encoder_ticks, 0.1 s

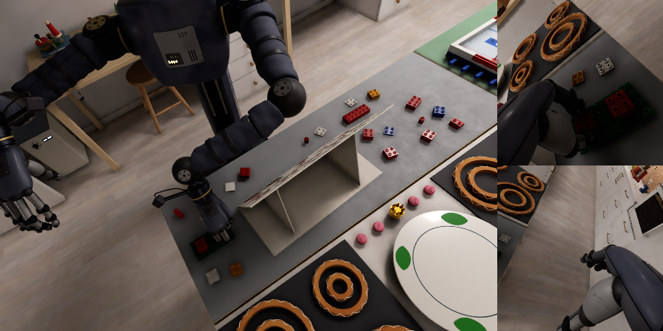R joints 85 43 -53 92 -111 91 -154, 608 -226 335, 0 0 -100, 97 25 0, 96, tips 15 -12 123, 21 106 124, 4 106 125, -13 107 122, -28 104 102. L joints 80 16 -102 84 45 -84 108, 602 57 29, 1 0 -100, -87 -50 0, 25, tips 15 -25 125, 24 -65 125, 6 -65 125, -10 -43 56, -22 -42 51. Torso joints 668. Base. Camera 893 267 796, -55 -12 -83, 4 98 -17
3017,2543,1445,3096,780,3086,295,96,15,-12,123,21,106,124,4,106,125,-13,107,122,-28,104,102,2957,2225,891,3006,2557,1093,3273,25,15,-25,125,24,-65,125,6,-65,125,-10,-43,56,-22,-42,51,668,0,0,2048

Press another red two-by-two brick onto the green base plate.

3016,2539,1444,3086,779,3083,290,96,15,-12,123,21,106,124,4,106,125,-13,107,122,-28,104,102,2940,2219,888,2984,2553,1110,3269,10,20,-62,110,21,-45,118,5,-49,118,-11,-42,56,-21,-41,52,667,0,0,2048
